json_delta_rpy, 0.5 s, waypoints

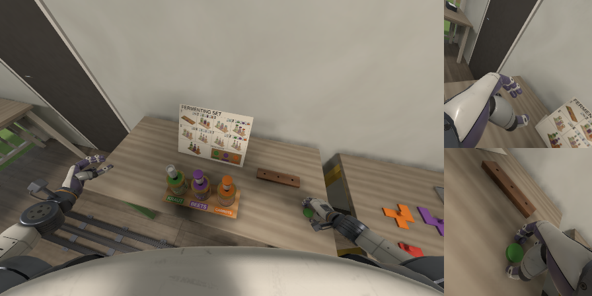R 320 -419 15, 1 0 -100, 100 3 1, 57, tips 15 11 124, 24 82 125, 6 82 125, -10 40 66, -22 39 59. L 437 460 275, 75 -57 -34, -60 -80 0, 45, tips 15 -17 125, 23 -77 125, 6 -76 125, -10 -40 66, -22 -39 60. Base. Head 0 52. Camera 125 0 769, 62 0 -79, 0 -100 0

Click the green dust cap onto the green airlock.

{"right": {"position": {"x": -0.1, "y": -0.5, "z": -0.9}, "rotation": {"roll": 0.0, "pitch": -0.1, "yaw": 0.3}, "grip": 0.24, "thumb": {"thumb_x": 0.0, "thumb_y": 14.1, "thumb_z": 0.1}, "index": {"index_x": 0.1, "index_y": -14.2, "index_z": 0.1}, "middle": {"middle_x": 0.0, "middle_y": -14.2, "middle_z": 0.1}, "ring": {"ring_x": 0.0, "ring_y": -0.1, "ring_z": -0.1}, "little": {"little_x": 0.3, "little_y": 0.1, "little_z": -0.5}}, "left": {"position": {"x": 0.0, "y": -0.5, "z": 0.3}, "rotation": {"roll": 0.0, "pitch": -0.1, "yaw": -0.1}, "grip": 0.47, "thumb": {"thumb_x": 0.2, "thumb_y": -0.2, "thumb_z": -0.1}, "index": {"index_x": 0.0, "index_y": 0.6, "index_z": 0.1}, "middle": {"middle_x": 0.1, "middle_y": -0.3, "middle_z": 0.2}, "ring": {"ring_x": 0.0, "ring_y": 0.4, "ring_z": -0.1}, "little": {"little_x": 0.8, "little_y": -0.2, "little_z": -0.2}}, "base": {"forward": -0.1, "left": -0.4, "turn_left": 0.0}}
